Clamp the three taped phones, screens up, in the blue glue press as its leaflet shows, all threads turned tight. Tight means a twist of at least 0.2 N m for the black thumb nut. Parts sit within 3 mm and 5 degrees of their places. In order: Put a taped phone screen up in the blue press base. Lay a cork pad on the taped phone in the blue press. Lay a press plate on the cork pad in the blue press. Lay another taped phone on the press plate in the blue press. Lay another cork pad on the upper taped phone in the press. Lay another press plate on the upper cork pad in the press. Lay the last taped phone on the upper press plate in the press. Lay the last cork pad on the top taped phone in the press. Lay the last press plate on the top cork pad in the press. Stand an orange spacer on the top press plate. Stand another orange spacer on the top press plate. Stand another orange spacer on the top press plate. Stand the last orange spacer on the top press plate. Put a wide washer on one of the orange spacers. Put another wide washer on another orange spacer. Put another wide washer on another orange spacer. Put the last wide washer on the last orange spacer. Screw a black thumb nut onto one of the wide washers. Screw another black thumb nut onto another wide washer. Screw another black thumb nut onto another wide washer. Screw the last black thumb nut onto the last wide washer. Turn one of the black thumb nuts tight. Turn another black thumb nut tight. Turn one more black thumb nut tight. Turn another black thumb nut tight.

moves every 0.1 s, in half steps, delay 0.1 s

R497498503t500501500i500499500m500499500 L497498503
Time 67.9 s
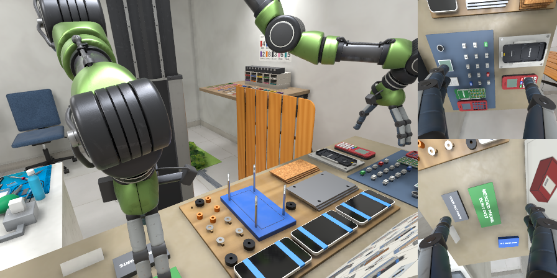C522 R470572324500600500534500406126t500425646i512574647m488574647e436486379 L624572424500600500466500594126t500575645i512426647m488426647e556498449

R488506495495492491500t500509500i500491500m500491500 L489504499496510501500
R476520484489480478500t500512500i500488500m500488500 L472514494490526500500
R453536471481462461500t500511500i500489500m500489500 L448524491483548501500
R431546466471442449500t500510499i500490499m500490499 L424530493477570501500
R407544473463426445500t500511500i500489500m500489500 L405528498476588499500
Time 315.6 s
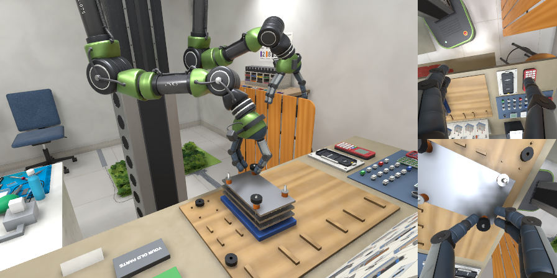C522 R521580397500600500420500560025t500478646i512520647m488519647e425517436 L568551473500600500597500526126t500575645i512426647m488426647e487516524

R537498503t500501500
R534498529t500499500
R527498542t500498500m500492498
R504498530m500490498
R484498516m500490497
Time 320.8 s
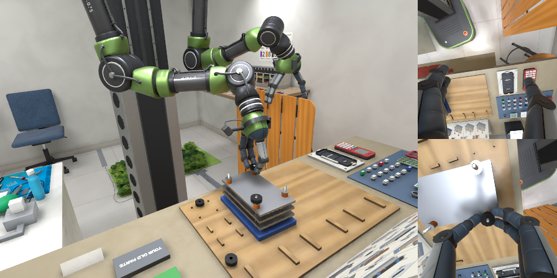C522 R524580399500600500468500595017t500482644i512515645m488517646e435516435 L568551473500600500597500526126t500575645i512426647m488426647e487516523

R498498504500572500500t500525488i500484494m500481492
R499496506499600498500t500523489i500487495m500480492
R501496504499614498500i500489496m500479492
R503496503498618501500
R503496503498618501500
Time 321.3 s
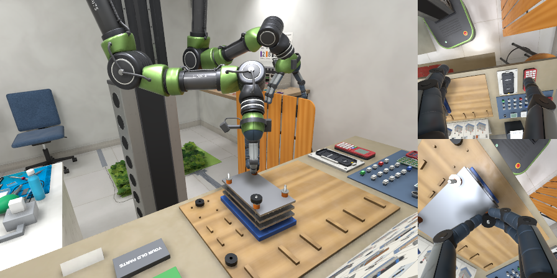C522 R524580399501600500521499598012t500484643i512510643m488517645e442514434 L567551473500600500597500526126t500575645i512426647m488426647e487516524

R503496500498618501500
R503496500498612501500t500517493i500492497m500483494
R502496499500578500500t500506498i500497499m500494498
Rt500499500i500501500m500501500
Rt500498500i500502500m500502500
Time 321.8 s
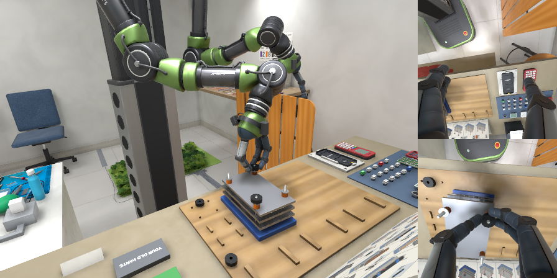C522 R524580400500600500580500560014t500483643i512511644m488518646e455510430 L567551473500600500597500526126t500575645i512426647m488426647e487516524

R502498496500496500500t500497500i500503500m500503500
R502498496500456500500t500497500i500504500m500503500
R500498497500412500500t500492501i500511501m500505500
R497498500500376500500t500491502i500513502
R496498501500360500500i500512502
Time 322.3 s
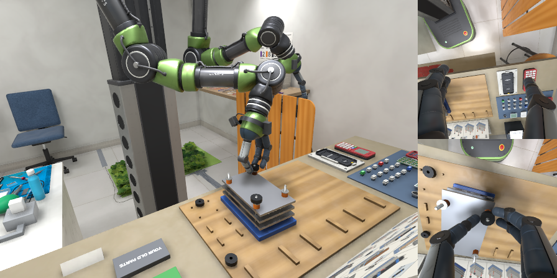C522 R525580399500600501563499578027t500477644i512519645m488523646e453510431 L568551473500600500597500526126t500575645i512426647m488426647e487516523

R496498501497356500500t500498501i500505501m500502500
R496498501499356498500
R496498501497356497500
R497498500500356497500
R496500498499362496500
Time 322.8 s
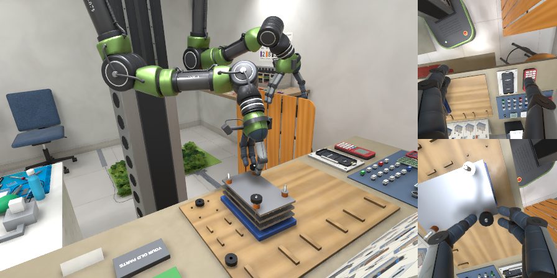C522 R524580400499600501467499595036t500473645i512527646m488526646e437515435 L567551473500600500597500526126t500575645i512426647m488426647e487516523

R499498498499368496500
R499498498499402496500
R502496499499442496500
hold
hold
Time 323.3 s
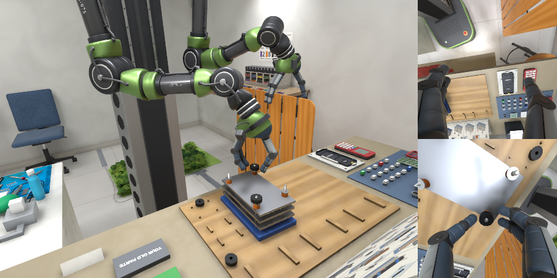C522 R524580399500600500413500549036t500473645i512527646m488526646e428517435 L567551473500600500597500526126t500575645i512426647m488426647e487516523

R498500501
hold
hold
hold
R496500501
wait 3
R498500501500502500500t500506500i500495500m500495500
R500500503500504500500t500512500i500489500m500489500
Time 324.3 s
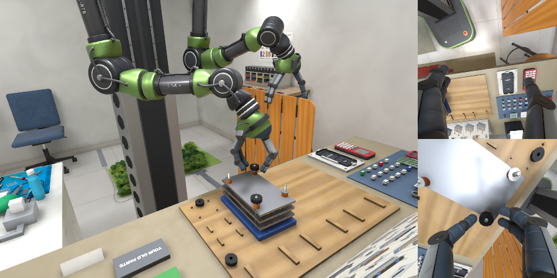C522 R524580399500600500412500548036t500473645i512527646m488526646e427517436 L567551473500600500597500526126t500575645i512426647m488426647e487516523

Ri500489500
Rt500502499i500499500m500499500
Rt500509495i500496498m500497498
R497500503500504500500t500519490i500490495m500490495
R497498503500526500500t500525487i500483493m500484493
